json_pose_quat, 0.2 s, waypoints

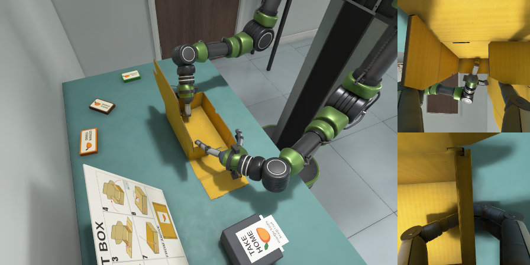R 555 -116 2, 23 -4 -97, 4 -100 5, 5, tips 0 -10 126, 12 12 130, -12 12 130. L 499 115 72, -6 -94 -34, 99 -9 8, 126, tips 0 75 145, 12 -74 147, -12 -74 147. Base. Camera 771 521 714, -27 -56 -78, -91 41 2
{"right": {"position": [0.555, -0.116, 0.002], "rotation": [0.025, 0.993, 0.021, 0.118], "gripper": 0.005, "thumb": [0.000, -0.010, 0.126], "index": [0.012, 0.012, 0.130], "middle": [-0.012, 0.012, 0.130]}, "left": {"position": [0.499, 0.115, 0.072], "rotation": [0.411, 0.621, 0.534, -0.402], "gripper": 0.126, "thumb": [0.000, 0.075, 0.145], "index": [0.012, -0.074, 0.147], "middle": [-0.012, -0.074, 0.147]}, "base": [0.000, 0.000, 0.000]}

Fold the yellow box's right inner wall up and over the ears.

{"right": {"position": [0.554, -0.117, -0.001], "rotation": [0.026, 0.993, 0.022, 0.116], "gripper": 0.000, "thumb": [0.000, -0.007, 0.124], "index": [0.012, 0.007, 0.127], "middle": [-0.012, 0.012, 0.131]}, "left": {"position": [0.496, 0.102, 0.055], "rotation": [0.440, 0.578, 0.580, -0.369], "index": [0.012, -0.074, 0.146], "middle": [-0.012, -0.074, 0.146]}, "base": [0.000, 0.000, -0.001]}
